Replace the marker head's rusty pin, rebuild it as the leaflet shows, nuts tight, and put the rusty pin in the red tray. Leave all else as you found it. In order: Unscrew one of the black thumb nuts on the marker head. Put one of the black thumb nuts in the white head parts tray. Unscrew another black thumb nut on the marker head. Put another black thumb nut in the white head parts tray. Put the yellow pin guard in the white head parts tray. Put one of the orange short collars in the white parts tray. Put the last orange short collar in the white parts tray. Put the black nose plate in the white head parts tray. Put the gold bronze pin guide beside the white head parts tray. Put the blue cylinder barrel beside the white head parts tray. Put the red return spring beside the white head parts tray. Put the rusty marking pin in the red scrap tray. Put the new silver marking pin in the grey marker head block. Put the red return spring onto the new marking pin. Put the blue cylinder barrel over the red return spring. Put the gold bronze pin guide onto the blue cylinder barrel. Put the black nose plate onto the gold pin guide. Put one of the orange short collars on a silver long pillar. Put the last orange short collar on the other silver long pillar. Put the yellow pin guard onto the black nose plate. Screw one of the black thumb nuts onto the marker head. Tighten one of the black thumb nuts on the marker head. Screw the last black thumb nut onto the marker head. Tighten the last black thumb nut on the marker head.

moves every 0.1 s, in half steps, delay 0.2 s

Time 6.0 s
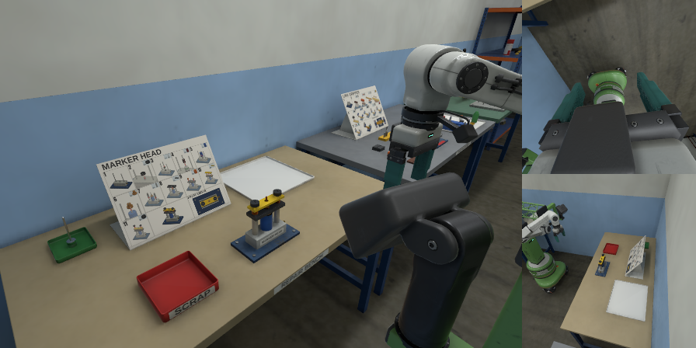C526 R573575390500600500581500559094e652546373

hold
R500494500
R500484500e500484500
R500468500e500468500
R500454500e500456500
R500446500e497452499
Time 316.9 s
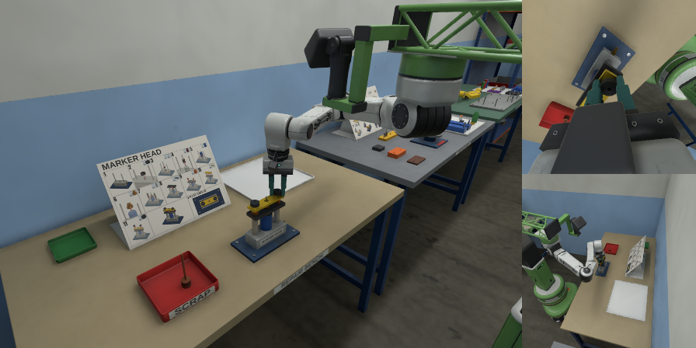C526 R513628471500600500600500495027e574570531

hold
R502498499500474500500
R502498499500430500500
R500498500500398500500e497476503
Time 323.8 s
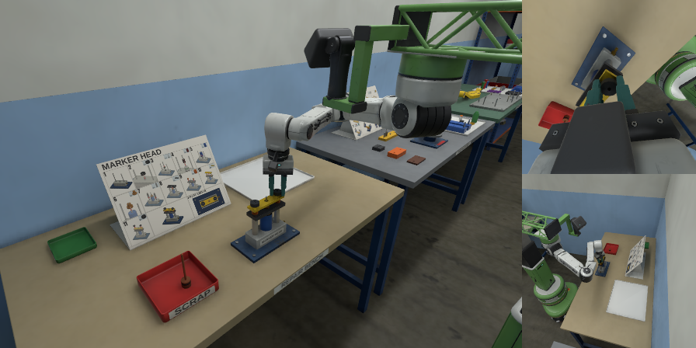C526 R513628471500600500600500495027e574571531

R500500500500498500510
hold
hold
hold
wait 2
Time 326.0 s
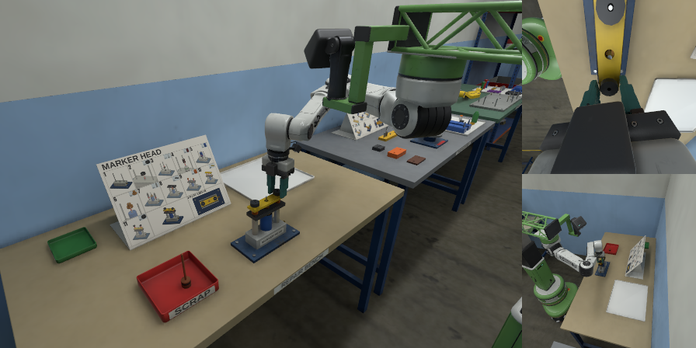C526 R513628471500600500409500541037e571553532

R500500500500386500500
R500500500500384500500
R500500500500384500500e497476499
R500498500500384500500
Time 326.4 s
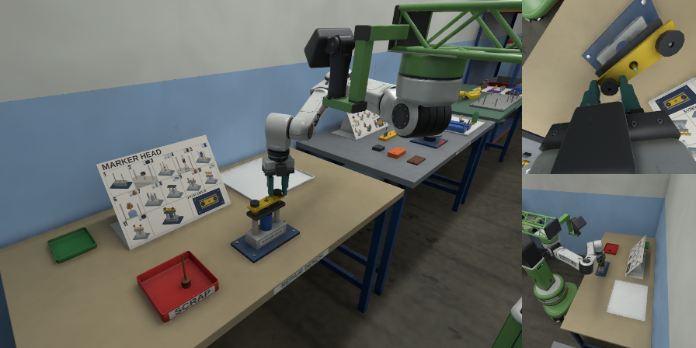C526 R513628471500600500413500450037e570549532

R500498500500384500500
R500500500500384500500e497480497
R500498500500384500500
R502498499500384500500
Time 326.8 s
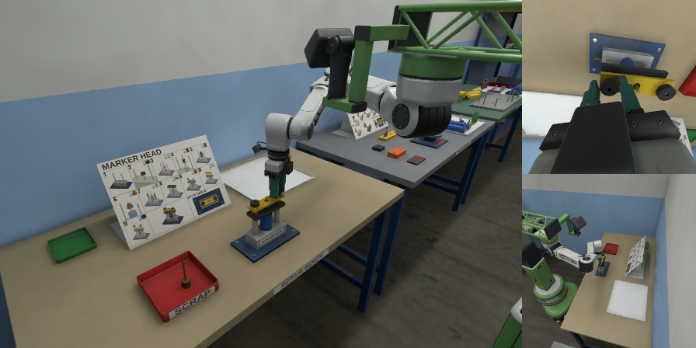C526 R513628471500600500470500405037e569544531

R502500499500384500500e497480497
R500500500500384500500
R500498500500410500500
R500500500500454500500
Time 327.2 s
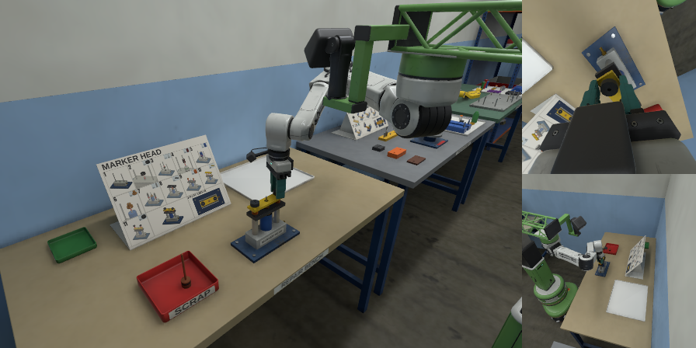C526 R513628471500600500559500419037e568540530

hold
hold
R500498500
R500498500500502500463
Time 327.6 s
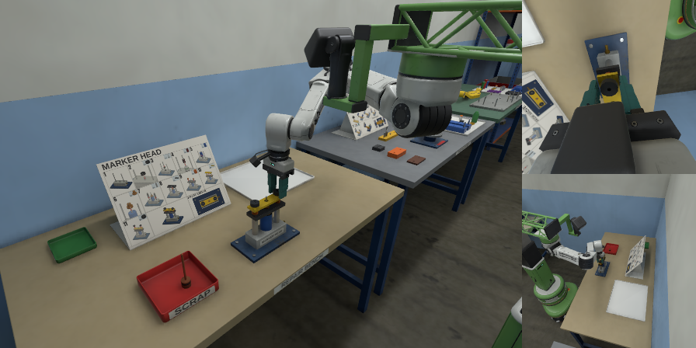C526 R513628471500600500568500426037e568539530

hold
hold
hold
hold
hold
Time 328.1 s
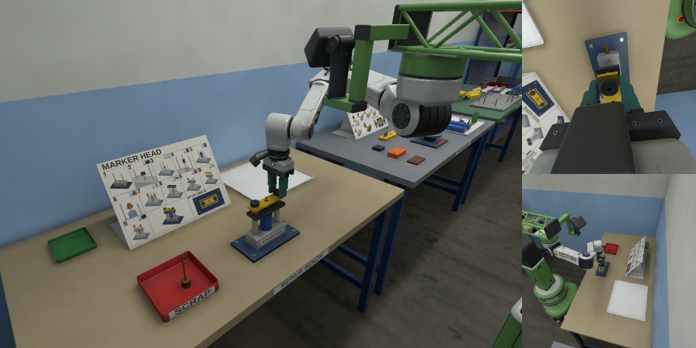C526 R513628471500600500567500426028e568539530

R500500500500506500500
R500500500500546500500
R500500500500590500500e503512503
R500500500500612500500
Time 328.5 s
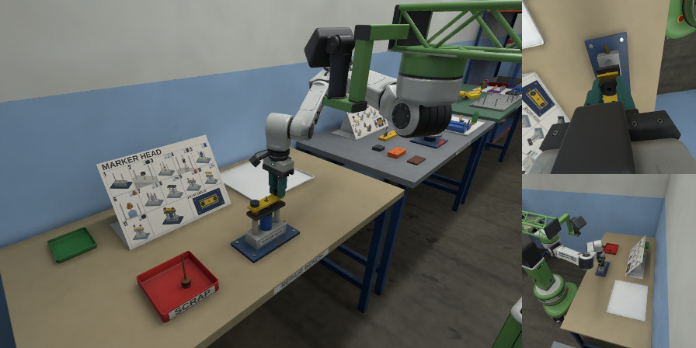C526 R513628471500600500557500418027e568540530

R500500500498614501500e506516504
R500500500498616501500
R500500500500616500500
R500500500500616500500e507518506
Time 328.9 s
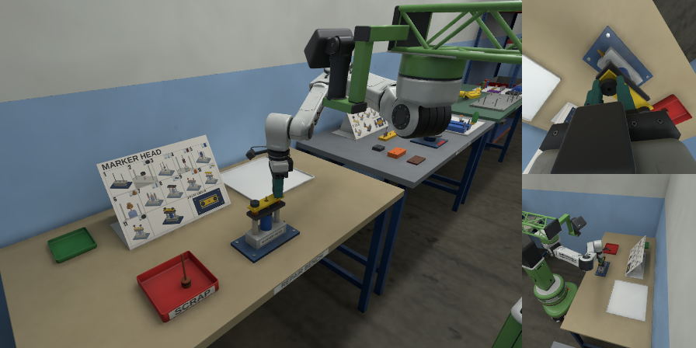C526 R513628471500600500489500401027e569543531

R500500500500616500500
R500500500500616500500
R500500500500616500500e506522504
R500500500500616500500
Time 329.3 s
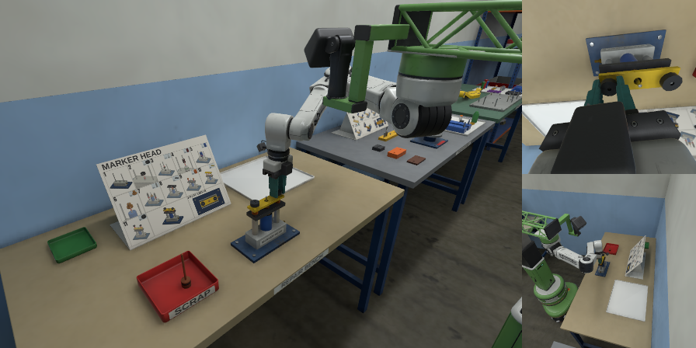C526 R513628471500600500413500451027e570548532

R500500500500616500500
R500500500500616500500e503518503
R500500500500616500500
R500500500500616500500
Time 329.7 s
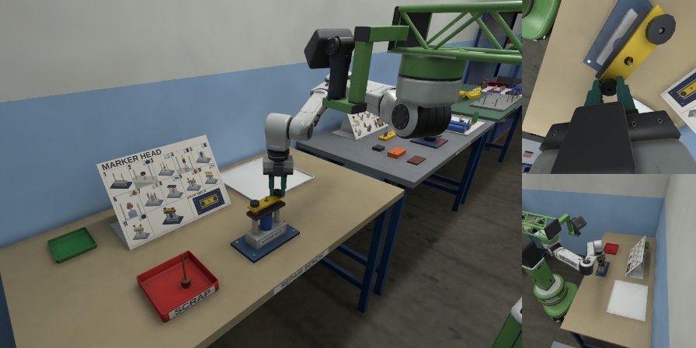C526 R513628471500600500403500523027e571553532

R500500500500616500500e508522503
R500500500500616500500
R502500499500616500500
R502500499500616500500e507524501
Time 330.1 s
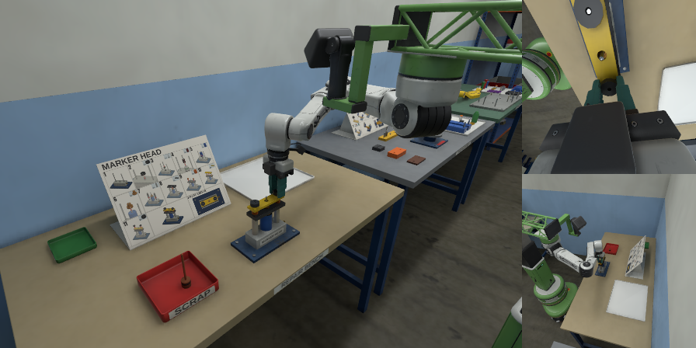C526 R513628471500600500453500588027e572557532

R502500499500616500500
R502500499500616500500
R502500499500616500500e504524498
R502500499500616500500
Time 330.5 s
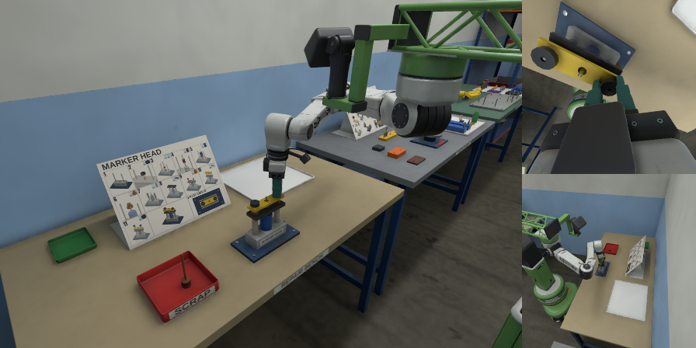C526 R513628471500600500535500594027e573563532

R502500499500616500500
R502500499500614500500e505526498
R502500499500608500500
R502500499500570500500
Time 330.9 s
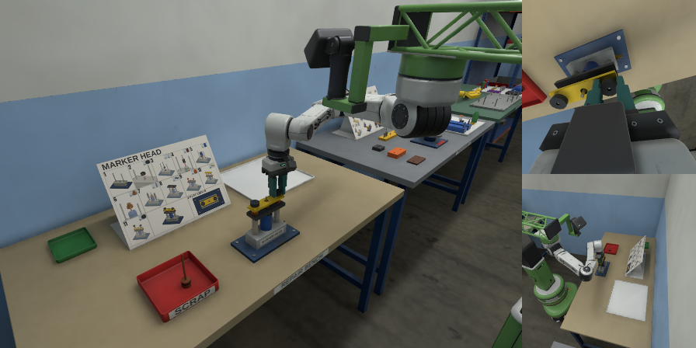C526 R513628471500600500596500527027e574569532

hold
hold
hold
R502500499500500500510
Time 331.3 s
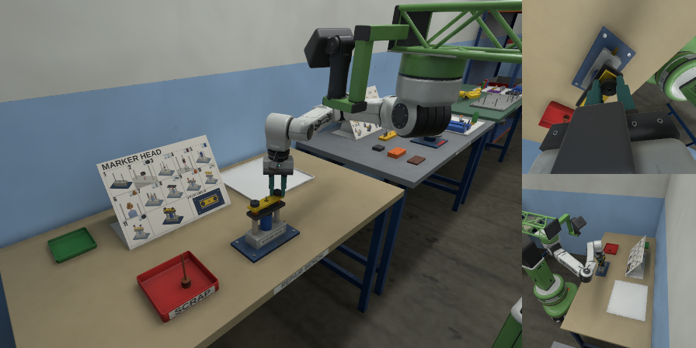C526 R513628471500600500600500495027e574571531

hold
hold
hold
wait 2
R497498499500474500500
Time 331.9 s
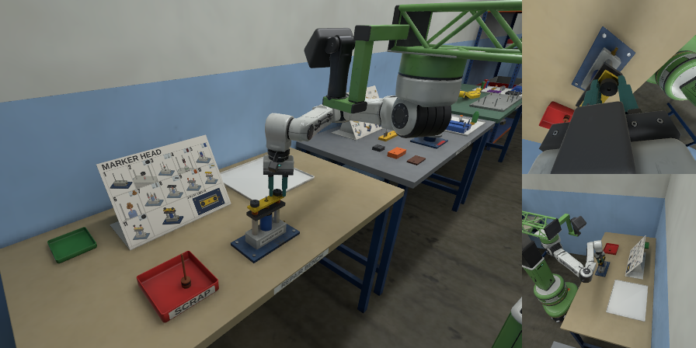C526 R513628471500600500600500495037e575571531

R497498499500428500500e495478502
R500500500500396500500
R502500499500386500500
R502500499500384500500e495470502
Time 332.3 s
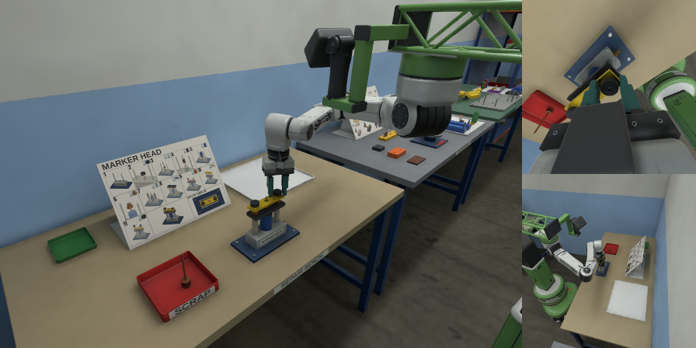C526 R513628471500600500588500548037e574568532

R500498500500384500500
R500498500500384500500
R500500500500384500500e494470501
R500500500500384500500
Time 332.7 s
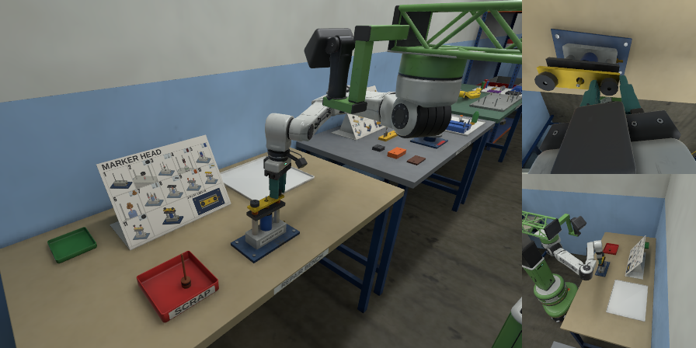C526 R513628471500600500522500597037e573562532

R500498500500384500500
R500498500500384500500
R500500500500384500500e496472500
R500500500500384500500
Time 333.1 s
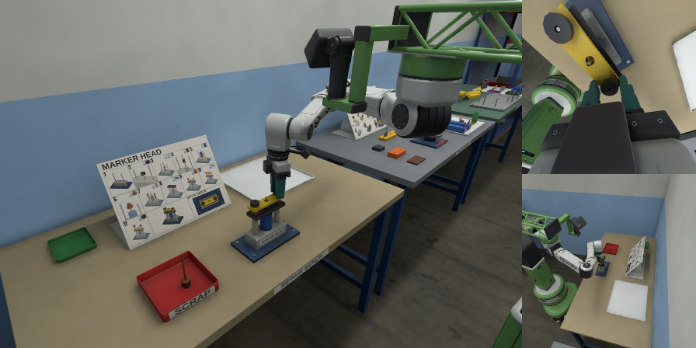C526 R513628471500600500442500581037e572557532

R500498500500384500500
R502500499500384500500e494478496
R500500500500384500500
R500498500500384500500
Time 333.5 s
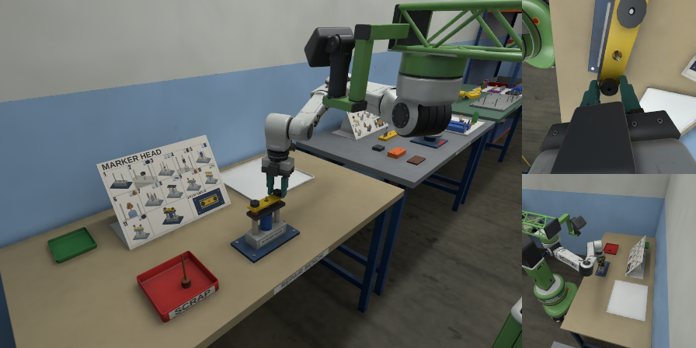C526 R513628471500600500402500521037e571552532

R500498500501386502500e497474499
R502500499501386502500
R500500500500384500500
R500500500500384500500
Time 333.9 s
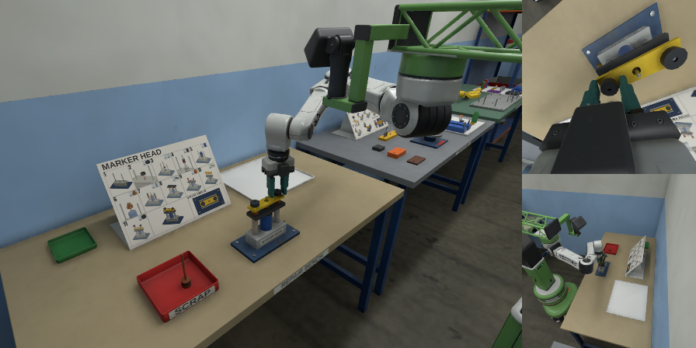C526 R513628471500600500426500433037e570547531

R500498500500384500500e497478497
R500498500500384500500
R500498500500384500500
R500500500500384500500e496478495
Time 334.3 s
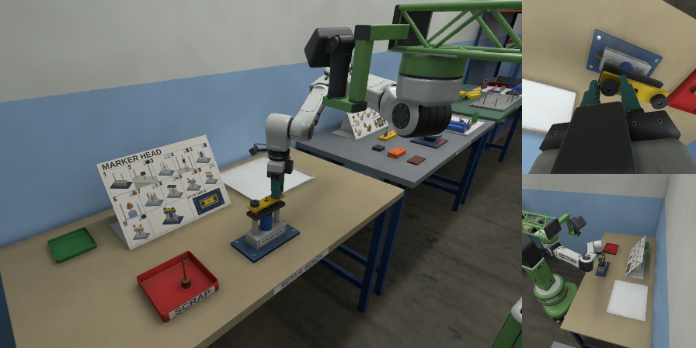C526 R513628471500600500501500400037e569543531

R500500500500384500500
R500498500500410500500
R500498500500454500500
hold
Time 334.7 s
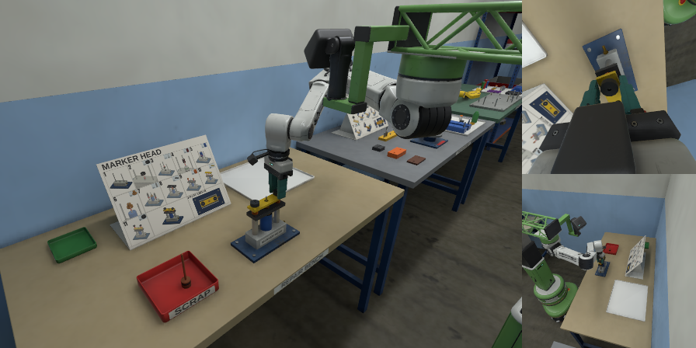C526 R513628471500600500566500425037e568539530

hold
hold
R500500500500500500463
hold
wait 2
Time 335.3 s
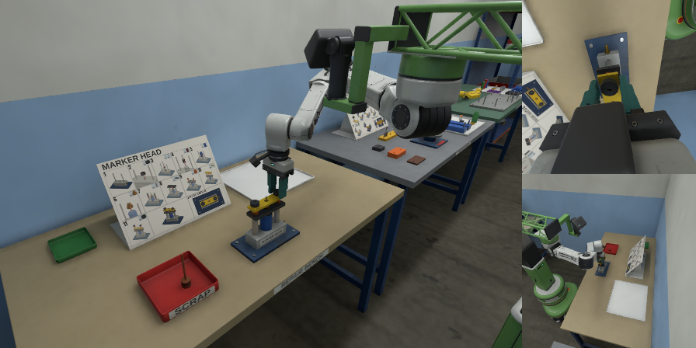C526 R513628471500600500568500427037e568539530

hold
hold
R500498500500528500500
R500498500500574500500e500508500
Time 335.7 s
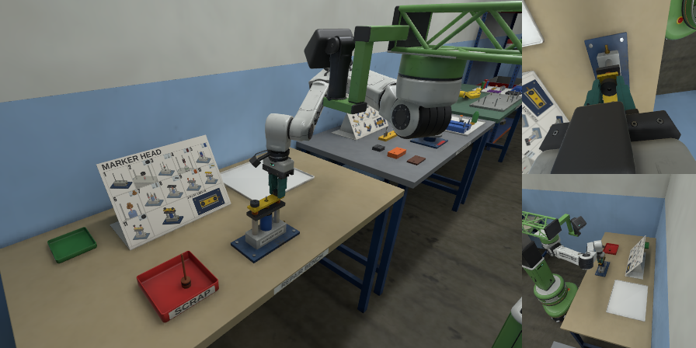C526 R513628471500600500568500427027e568539530

R500498500500608500500
R500498500500620500500
R500498500500622500500e503518503
R500498500500622500500
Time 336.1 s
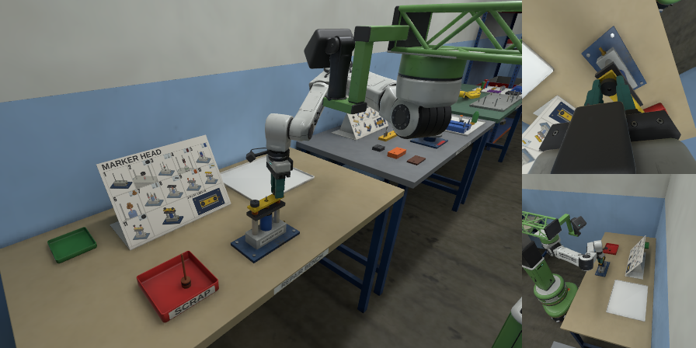C526 R513628471500600500507500400027e569543531

R500498500500622500500
R500498500500622500500e507518506
R500498500500622500500
R500498500500622500500
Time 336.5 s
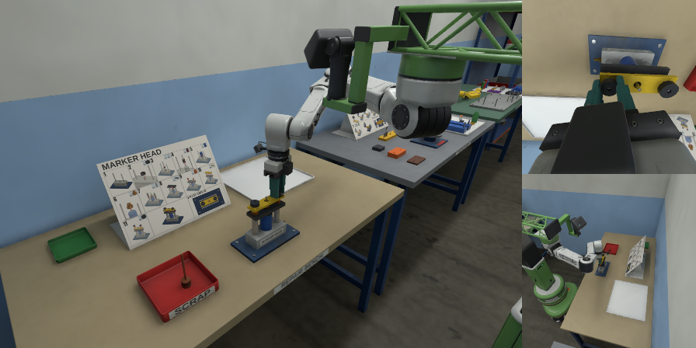C526 R513628471500600500420500440027e570547531

R500498500500620500500e506520504
R500498500500620500500
R500498500500622500500e503518503
R500498500500622500500
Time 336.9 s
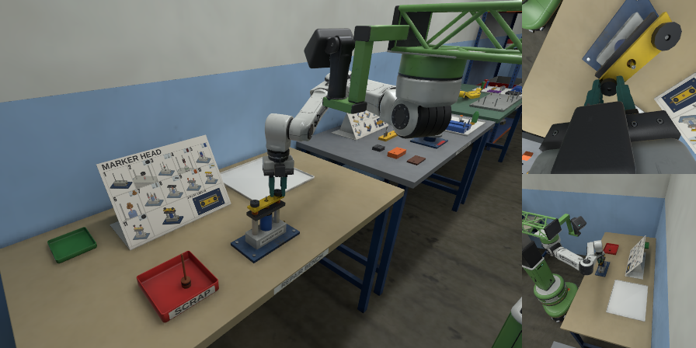C526 R513628471500600500401500513027e571552532

R500498500500622500500
R500498500500622500500e504526500
R500498500500622500500
R500498500500622500500e504520500
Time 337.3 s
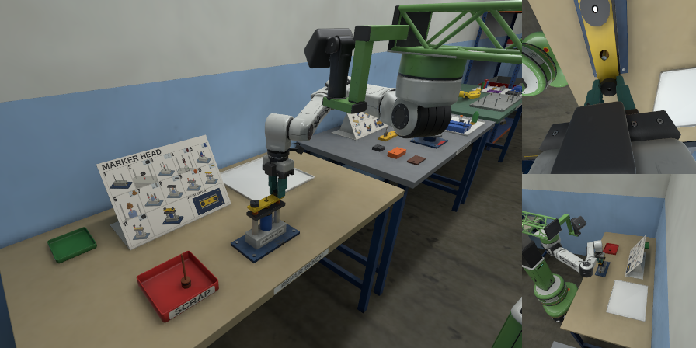C526 R513628471500600500448500585027e572557532

R500498500500622500500
R500498500500622500500
R500498500500622500500e504526498
R500498500500622500500
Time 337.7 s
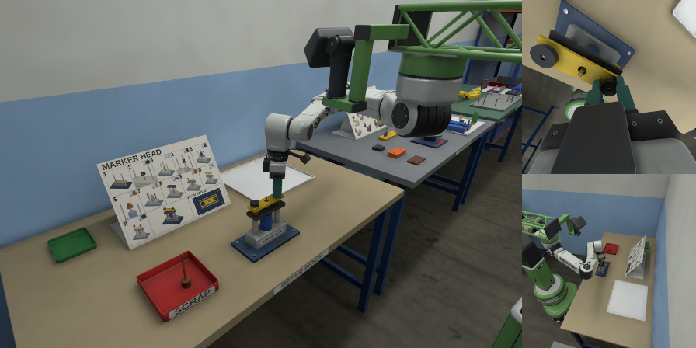C526 R513628471500600500533500595027e573563532

R500498500500596500500
R500498500500550500500
hold
hold
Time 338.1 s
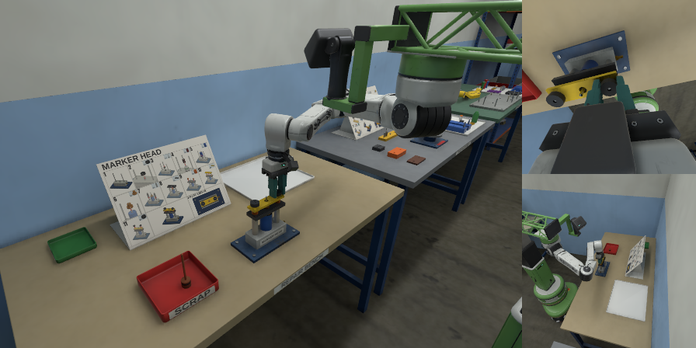C526 R513628471500600500582500557027e573567532

R502498499500506500540
R502498499500506500540
R502498499500504500540
R502498499500504500540
R500500500500504500537
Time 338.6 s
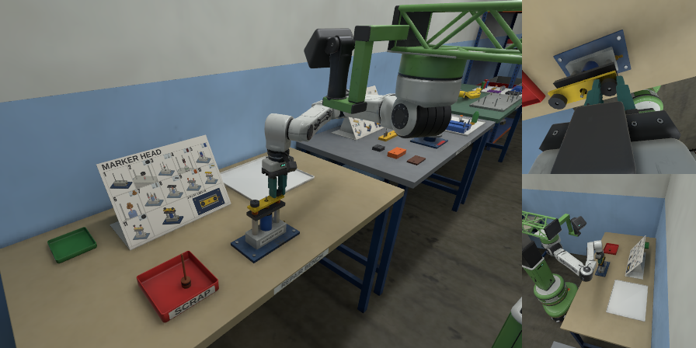C526 R513628471500600500583500556033e574567532

hold
hold
hold
hold
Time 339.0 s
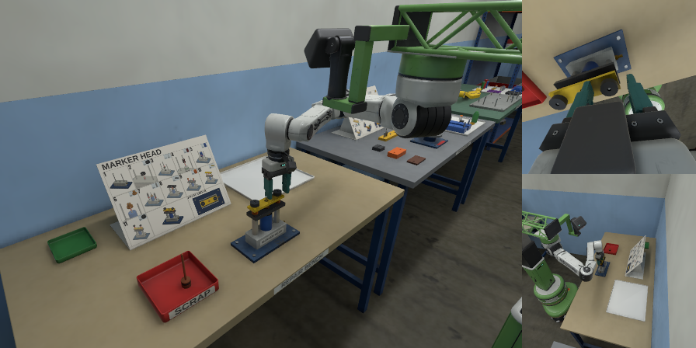C526 R513628471500600500584500555069e574567532

hold
R502496499
R502484499
R500466500e497470503
R502438499
